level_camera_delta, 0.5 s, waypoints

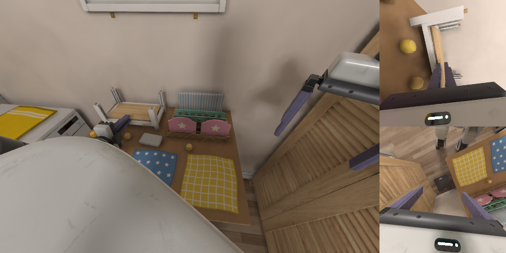R 271 223 165, -1 100 0, -79 0 62, 128. L -307 416 463, 12 16 98, 1 -99 16, 11. Base. Head 38 45. Camera 476, 0 71 70, 100 0 0

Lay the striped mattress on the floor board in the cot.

R500500500500500499500 L500463507499500500511 B500500500
